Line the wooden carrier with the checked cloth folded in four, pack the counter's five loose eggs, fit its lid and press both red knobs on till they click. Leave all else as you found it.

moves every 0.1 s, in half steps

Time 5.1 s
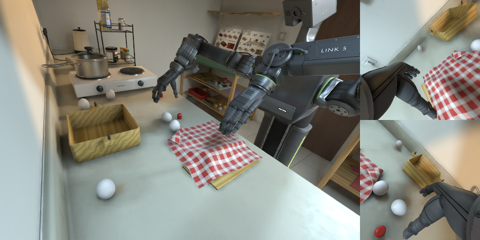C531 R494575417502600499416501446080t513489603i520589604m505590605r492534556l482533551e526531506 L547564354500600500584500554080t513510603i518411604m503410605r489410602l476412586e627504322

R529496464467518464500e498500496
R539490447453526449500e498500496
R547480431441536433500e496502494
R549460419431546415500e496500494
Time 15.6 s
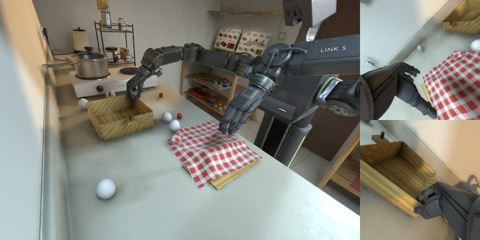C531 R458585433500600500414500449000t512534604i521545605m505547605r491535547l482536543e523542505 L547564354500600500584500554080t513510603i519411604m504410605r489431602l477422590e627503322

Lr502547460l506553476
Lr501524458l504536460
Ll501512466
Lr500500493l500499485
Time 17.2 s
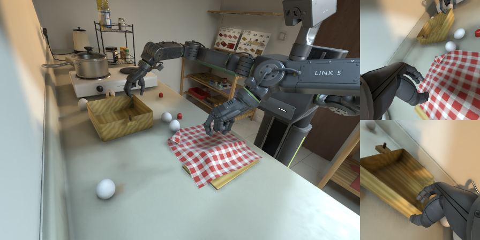C531 R459577432500600500417500445039t512514604i520565605m505566605r491534553l481534547e524540505 L536573355500600500600500504031t513480604i519438605m505437605r492466555l482467549e623514316

R564460469500464500500t500497500r500500502l501499503 L470526504500548502500m500496501r500500501l500500501e478534492
R581484459500458500500r500500502 L468524504500548502500e474536494
R591502451500454500500 L468526502500548502500e472538496
R595508449500452500500r500500501l500500501 L468526502500550500500t500501500
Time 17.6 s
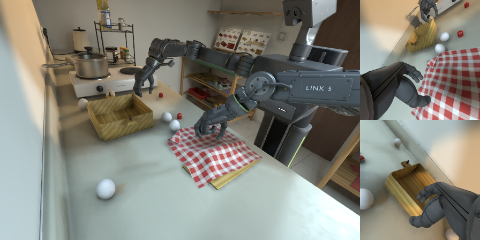C531 R472574425500600500432500426042t512512604i520566605m505567605r491534555l482533549e525539507 L531577356500600500597500477041t513487604i520434605m505433605r492466555l482467550e619520315

R597512449500452500500 L470526502500550500500
R599512449500452498500 L470524504502550502500
R599512449498452498500 L470524504502548502500
R599512449498450498500e494500490 L470526504500548502500
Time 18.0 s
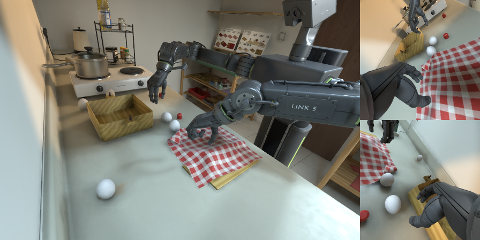C531 R488577416500600500455500411042t512512604i520566605m505567605r491534555l482533550e525540507 L525581357500600501587500450041t513488604i520434605m505433605r492466555l482467550e614528315

R599512449498450498500e492494484 L468526502500548502500
R599512449500452500500 L468526504500550502500
R599512447500452500500 L468526504500550502500
R599512447500452500500 L470524504500548502500
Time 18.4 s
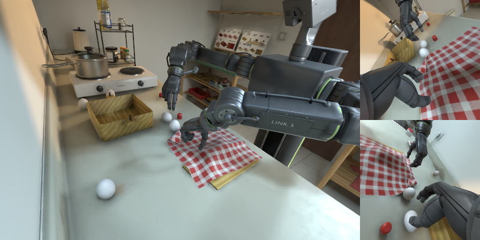C531 R504579408499600500481500402042t512512604i520566605m505567605r491534555l482533550e523539504 L519586357500600501569501428041t513488604i520434605m505433605r492466555l482467550e606538317

R599512447500452498500 L474522504500544502500
R599512449498452498500 L478518504500536502500
R599512449498452498500 L484514504500528502500
R599514449498452498500 L490508502500518502500
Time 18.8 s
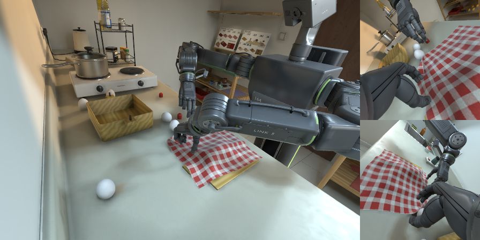C531 R520581399500600499509499400042t512512604i520566605m505567605r491534555l482533550e520540498 L515589358500600501553501415041t513488604i520434605m505433605r492466555l482467550e599544322

R599512449500452498500e479496436
R599512449500452500500 Le492496506
R597510449500452500500
R597510449498452500500
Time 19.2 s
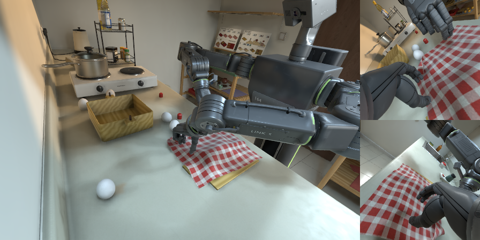C531 R536583390500600500537500407042t512512604i520566605m505567605r491534555l482533550e517539487 L515590358499600501550501414041t513488604i520434605m505433605r492466555l482467550e597544323

R597512449498452500500 L504500500
R591514453498454500500
R581518459500458498500
R562522469500466498500
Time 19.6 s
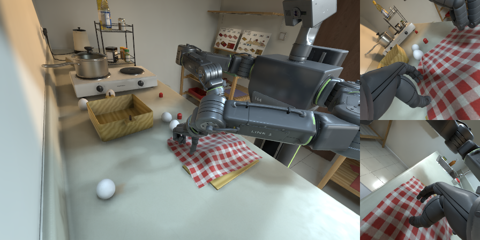C531 R551586382500600499560499420042t512512604i520566605m505567605r491534555l482533550e514540473 L515590358499600501550501414041t513488604i520434605m505433605r492466555l482467550e597544323

R540524481500474498500
R520522492498484500500
hold
hold
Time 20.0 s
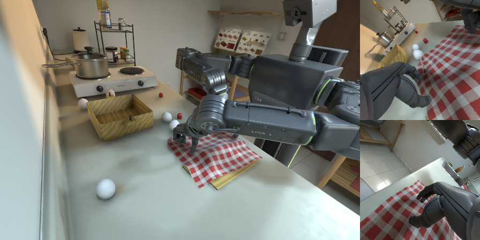C531 R554589381501600499567499426042t512512604i520566605m505567605r491534555l482533550e514543467 L515590358499600501550501414041t513488604i520434605m505433605r492466555l482467550e597544323

R502500502500498500500
hold
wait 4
R500500502
R500502502 L504496502
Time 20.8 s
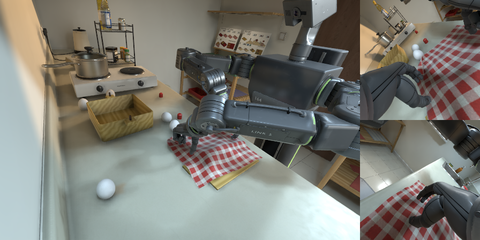C531 R554589381501600499567499426042t512512604i520566605m505567605r491534555l482533550e514544467 L515590358499600501550501414041t513488604i520434605m505433605r492466555l482467550e597544323

hold
hold
hold
hold
R502508502 L502508502
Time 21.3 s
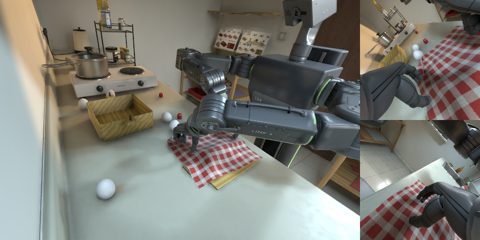C531 R554590381501600499567499426042t512512604i520566605m505567605r491534555l482533550e514544467 L515589358499600501550501414041t513488604i520434605m505433605r492466555l482467550e598544323

R500522504 L500524504
R498534506 L498536506
R498538506 L496540506
R500532504 L496534504
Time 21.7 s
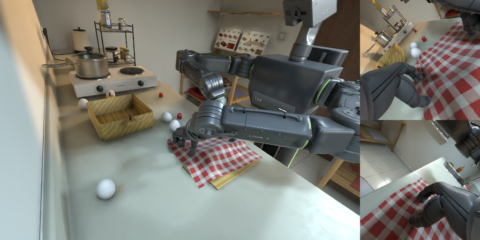C531 R553594381501600499567499426042t512512604i520566605m505567605r491534555l482533550e514547468 L514594359499600501550501414041t513488604i520434605m505433605r492466555l482467550e597547323

R502522504 L500524502
R502512502 L502516500
L502512500
R500508500t502501500 L500510500500500498500
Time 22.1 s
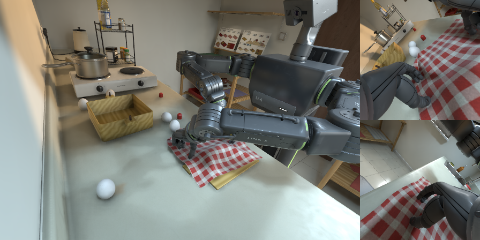C531 R554596382500600499567499426042t511512604i520566605m505566605r491534555l482533550e514548468 L514596359499600501551501414042t512488604i519434605m505433605r492466555l482467550e596548324

R500506500t503501500 L500508500i501499500
hold
R500506500t503501501i500501500 Lt500499501
R500506500500502500500t503501501
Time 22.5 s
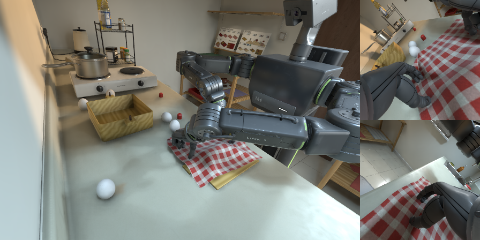C531 R553596382501600499568499426042t511512604i520566605m505566605r491534555l482533550e514548468 L514596359500600501551501414042t513488604i520434605m505433605r492466555l482467550e596548324

hold
Rt504501500 L502508500
hold
Rt502503500i500497500m500498500 Lt500497500i500503500m500503500
R502508500t501505500i500495500m500495500 L502510500t500495500i500505500m500505500
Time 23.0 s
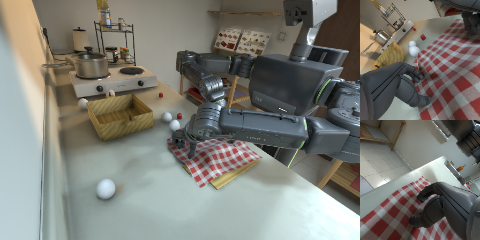C531 R553596382500600499567499426041t512512604i520566605m505566605r491534555l482533550e514547468 L514596359500600500551500414041t513488605i520434605m505434605r492466555l482467550e596547324

R502510500 L502512500
Ri500495500m500495500 Li500505500m500505500
Ri500495500m500495500 Li500505500m500505500
Ri500495500m500495500 Li500505500m500505500
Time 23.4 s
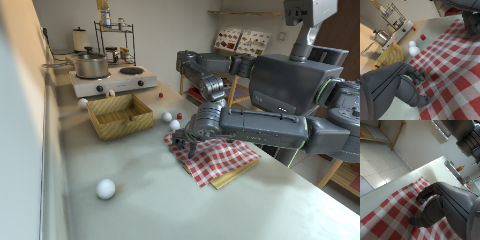C531 R554596382500600499567499426036t511512604i520561605m505560605r491534555l482533550e514547468 L514596359500600500551500414034t512488605i520440605m505441605r492466555l482467550e596547324

Rt501501500i500495500m500495500 Lt501499500i500505500m500505500
Ri500495500m500495500 Li500505500m500505500
Ri500495500m500495500 Li500505500m500505500
Ri500495500m500495500 Li500505500m500505500
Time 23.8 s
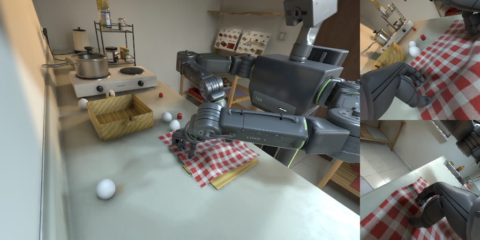C531 R554596382500600499567499426031t511511604i520556605m506554605r491534555l482533550e514548468 L514596359500600500551501414030t512488605i520445605m505446605r492466555l482467550e596548324

Ri500495500m500495500 Li500505500m500505500
Ri500495500m500495500 Li500505500m500505500
Ri500495500m500495500 Li500505500m500505500
Ri500495500m500495500 Li500505500m500505500
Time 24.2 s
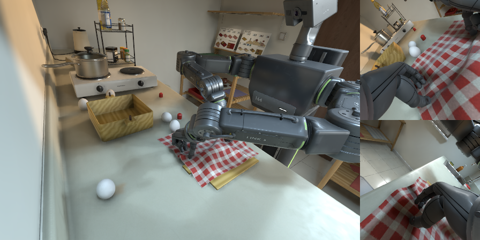C531 R554596382500600499567499426025t511511604i520550605m506549605r491534555l482533550e514548468 L514596359500600501551501414024t512488605i520451605m505452605r492466555l482467550e596548324

Ri500495500m500495500 Li500505500m500505500
Ri500495500m500495500 Li500505500m500505500
Ri500495500m500495500 Li500505500m500505500
Ri500495500m500495500 Li500505500m500505500
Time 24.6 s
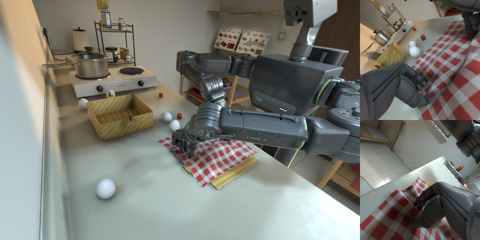C531 R554596382500600499567499426019t511512604i520544605m506543605r491534555l482533550e514548468 L514596359500600500551501414018t512488605i520457605m505458605r492466555l482467550e596548324

Rt501501500i500495500m500495500 Li500505499m500505500
Ri500496499 Lt500494500i500503499m500501500
R500508502t501508500i500499500 L500508498t501485498i498503499m499503498r500500499l500500499
R500492502t502518498i499496498m499496498r500500499l501500499 L500494500t502476495i497506497m499506496r500500497l500500498
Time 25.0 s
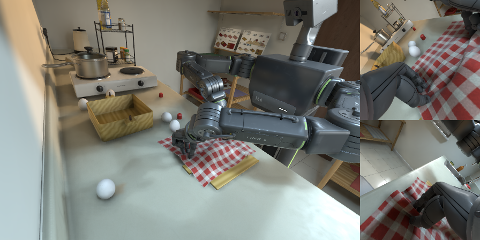C531 R554596382500600499567499426013t511513604i519538604m506538605r491534555l482533550e514547468 L514596359500600500551500414009t512483604i519461604m505462604r492466555l482467550e596547324

R500474502t503526495i498494497m498492495r500500497l501500498 L500474500t502471493i497509496m499509495
R500456500t503526493i497491496m498490494 L500456502i497508496m499509496l501500498
R504444502t502519494i497492496l501500498 L504442502t502481494i497508496r500500498l501499498
R506450502r500500498l500500498 L506450504t502479493m499509495r500500498
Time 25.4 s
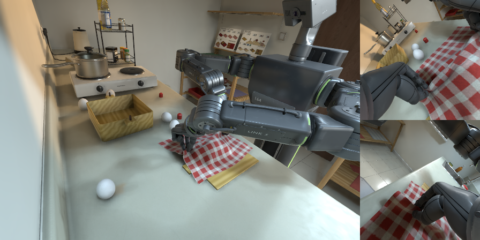C531 R553589382500600499567499426000t512525603i519536603m505535604r491534552l483533547e514545469 L514589359500600501550501414000t513476604i520463604m505464604r492466552l483467547e596545324

R504462502t503519494r500500498 L504462502r500500498l500500498
R500478500t503520493r500500498l500500498 L502478500t502478492i496508496r500500498l500500498
Rr500500498 Lr500500498
Rr500500498l500501498 Lr500500498l500500498
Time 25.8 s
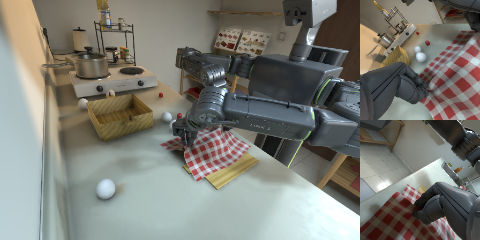C531 R553586382501600499567499426000t512525603i519537604m505536604r492534550l482533545e514543469 L514586359500600501551501414000t513475604i520463604m505464604r492466549l482466545e596543324

Rr500501498
Rr500501498 Lr499499498l500499498
Rl500501499 Ll500499499
Rr500501499
R502490500r500501499l500501499 L502490500r500499499
R502474500 L502472502l500499500
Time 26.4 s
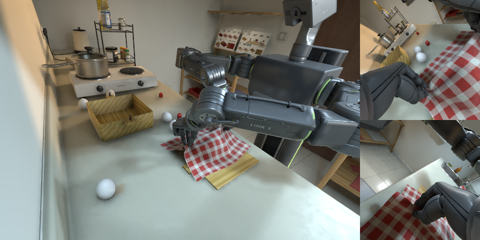C531 R553585382501600499567499426000t512526603i519537604m505536604r492535548l482535543e514543469 L514585359500600501551501414000t513475604i520463604m505464604r492465547l482465543e597543324

R502452500r500501499e502474496 L504450502r500499500e498472506
R502432500500498500500e504466496 L504430502r500499500e498462508
R502420502e504460494 L504418502e498456512
R502414500 L504412502
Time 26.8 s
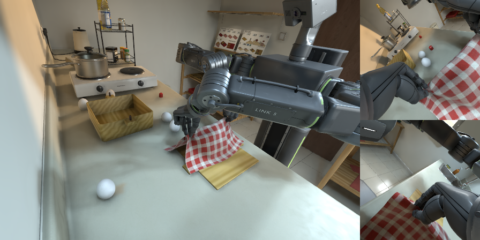C531 R553574382501600499567499426000t512526603i519537604m505536604r492536547l482535543e515538468 L514574359500600501551501414000t513475604i520463604m505464604r492464547l482465543e597537324

R510418490 L512418492
R522432474500498500500 L524432474500498502500
R537452455 L539452451
R549474439500496500500 L551474435
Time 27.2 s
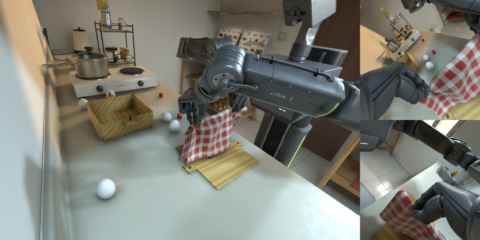C531 R556563377501600499568499427000t512526603i519537604m505536604r492536547l482535543e516532463 L518563354499600501551501414000t513475604i520463604m505464604r492464547l482465543e599532323

R559490429500496500500e517482416 L559490427502496500500e555500457
R559500427500496500500e521484414 L561498425
R557508427500496500500e523488416 L559506427500496498500e557498465
R553518431 L555516429e556500469
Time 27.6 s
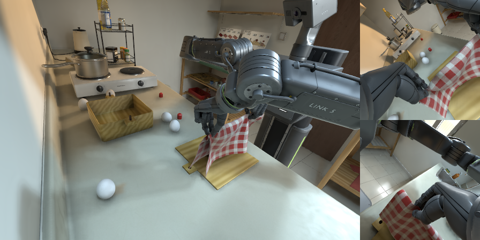C531 R566563365501600500570499429000t512526603i519537604m505536604r492536547l482535543e519529449 L528563341499600501553502415000t513475604i520463604m505464604r492464547l482465543e610532316

R549530435 L549528433e550506473
R543542439 L545538437e544516475
R541548441 L541546441500500500500e540524477
R537552443 L539550443
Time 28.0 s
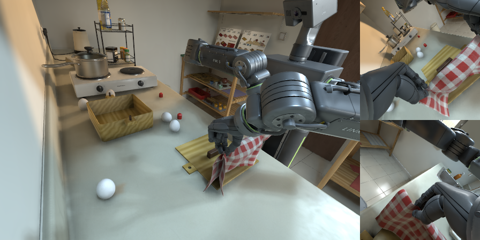C531 R573570354501600500570499429000t512526603i519537604m505536604r492536547l482535543e523530437 L535569330499600501553502415000t513475604i520463604m505464604r492464547l482465543e618534311

R537552447 L537552445
R535552449 L537552447
R535552451 L535552449
R535552451 L535552449
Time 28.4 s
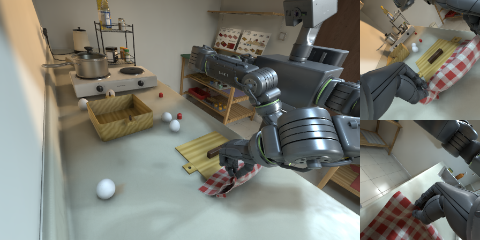C531 R579579345501600500570499429000t512526603i519537604m505536604r492536547l482535543e528535427 L541578321499600502553502415000t513475604i520463604m505464604r492464547l482465543e624539308

R533552452 L533552452
R531548454 L533548452
R529544456e533522456 L531546456e520518494
R529540460e533526458 L529540458
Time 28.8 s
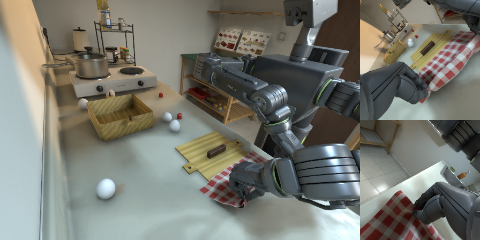C531 R584587336501600500570499429000t512526603i519537604m505536604r492536547l482535543e533540419 L546587312499600502553502415000t513475604i520463604m505464604r492464547l482465543e629544306

R529536462e533536460 L529536460
R527534462e533548462 L527534462
R525532466e532540468 L525532464
R522528470 L524530468
